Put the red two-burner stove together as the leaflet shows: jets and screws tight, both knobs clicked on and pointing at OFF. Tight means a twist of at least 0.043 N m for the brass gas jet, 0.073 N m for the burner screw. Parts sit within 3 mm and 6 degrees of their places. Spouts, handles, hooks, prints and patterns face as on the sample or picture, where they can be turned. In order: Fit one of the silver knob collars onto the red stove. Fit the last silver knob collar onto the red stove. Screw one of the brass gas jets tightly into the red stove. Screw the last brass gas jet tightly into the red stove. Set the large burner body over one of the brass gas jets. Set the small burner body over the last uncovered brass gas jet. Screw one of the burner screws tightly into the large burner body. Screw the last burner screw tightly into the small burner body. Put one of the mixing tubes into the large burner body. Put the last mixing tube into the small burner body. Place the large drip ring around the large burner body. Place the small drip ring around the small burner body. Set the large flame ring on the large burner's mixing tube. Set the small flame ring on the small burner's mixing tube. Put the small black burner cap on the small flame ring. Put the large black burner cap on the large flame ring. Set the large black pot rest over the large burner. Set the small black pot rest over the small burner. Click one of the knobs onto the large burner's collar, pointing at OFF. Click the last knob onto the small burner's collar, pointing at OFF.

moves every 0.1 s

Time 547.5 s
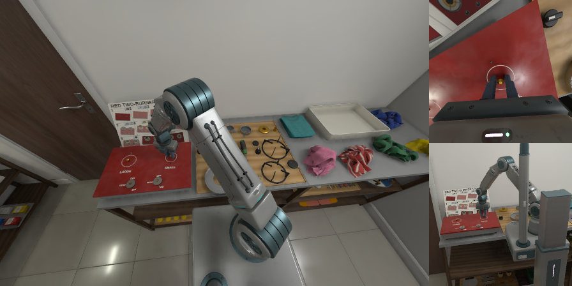C551 R435672363500600500597500475020e483553319

R500500500500441500500
R500500500500441501500
R501500500500442501500
R500499500500442500500e517504516
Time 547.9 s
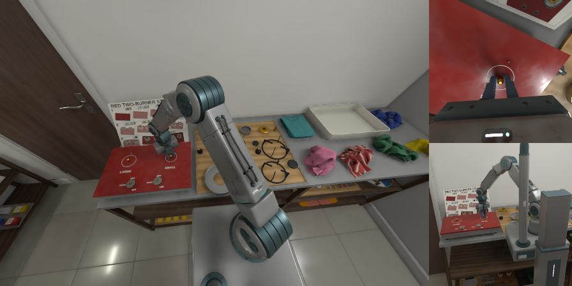C551 R435672363500600500578500563020e489554325

R500500500500442500500
R500500500500442501500
R500500500500442501500
R500499499501442500500
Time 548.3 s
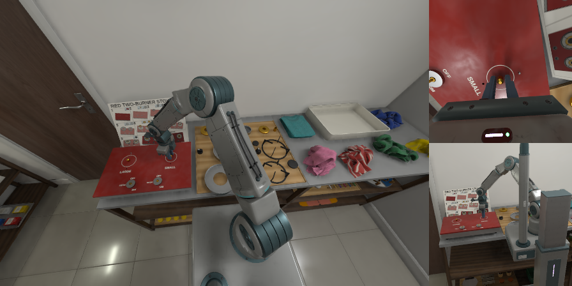C551 R435672363500600500517500599020e495556332

R500500500500442500500
R500500500500442500500
R500500500500442501500
R500500499500442501500
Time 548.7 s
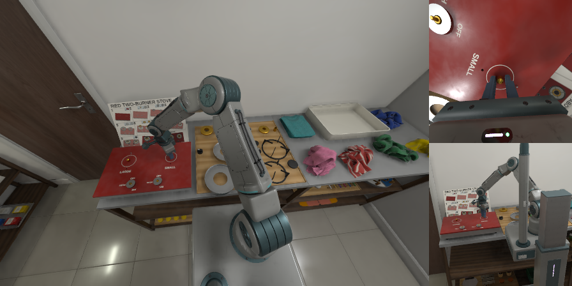C551 R435672363500600500431500573020e501560337

R500500500500442501500
R501500500500442500500
R501500500500441500500
R500500500500441501500
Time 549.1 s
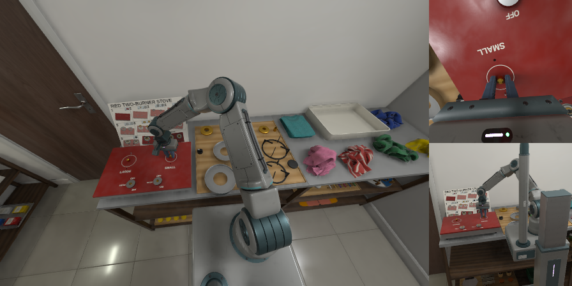C551 R436672363500600500400500499020e506565343

R500500500500442501500e514517515
R500500500500446501500
R500500500500465500500
R500500500500486500500
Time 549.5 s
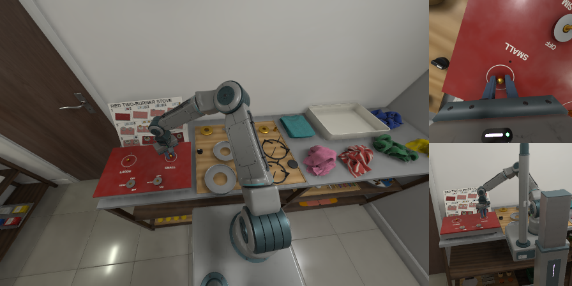C551 R435672363500600499425499434020e511570348

hold
R500500500500500500480
hold
hold
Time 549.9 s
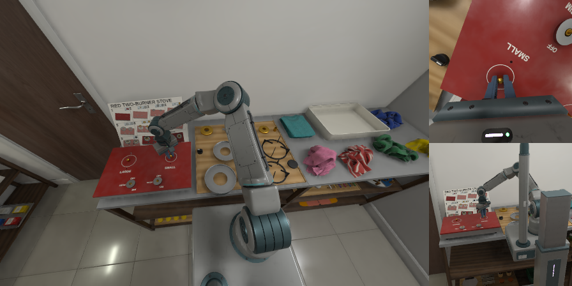C551 R435672363500600499426500433013e511570348

hold
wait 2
R500500500500523500500
R500500500500546500500
R500500500500558499500
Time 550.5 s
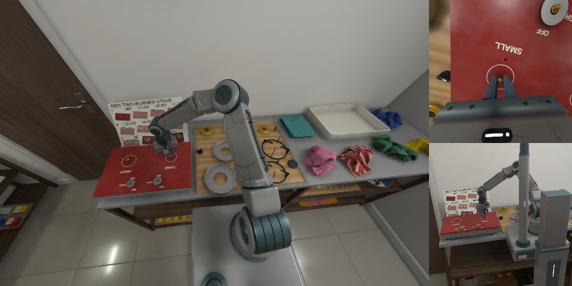C551 R435672363500600500405499468013e509568346

R500500500500558499500
R500500500500558499500
R500500500500558499500e487489488
R500500500500558499500
